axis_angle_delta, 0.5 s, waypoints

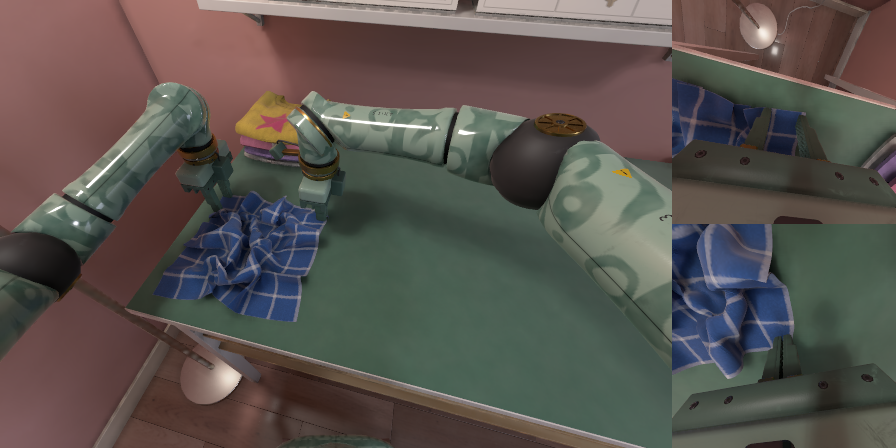R 559 29 13, 0 1 -100, 98 -22 0, 1. L 599 250 13, 0 1 -100, 98 -21 0, 36. Base. Head 0 52. Camera 178 0 458, 62 0 -78, 0 -100 0

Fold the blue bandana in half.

right position: 0.0 0.0 -0.4; rotation: -0.23 0.64 0.73 0.1; gripper: 0.0
left position: 0.0 0.0 -0.4; rotation: -0.07 -1.00 0.03 0.2; gripper: 3.3
base: 0.0 0.0 0.0
